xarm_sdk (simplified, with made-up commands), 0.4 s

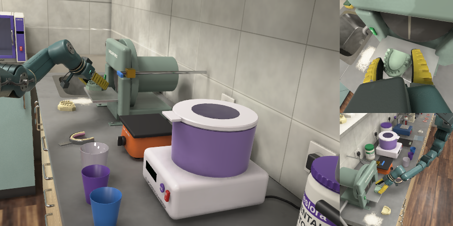R 539 -393 131, 47 -61 -64, -79 -61 0, 71. Base. Camera -839 -135 493, 87 -37 -32, -36 -93 8
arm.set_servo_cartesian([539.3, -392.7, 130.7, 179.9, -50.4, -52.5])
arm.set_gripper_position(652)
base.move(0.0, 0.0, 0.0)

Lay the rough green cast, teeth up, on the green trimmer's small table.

arm.set_servo_cartesian([541.3, -426.4, 115.2, 179.9, -50.6, -54.5])
arm.set_gripper_position(563)
base.move(-0.1, 0.0, 0.0)
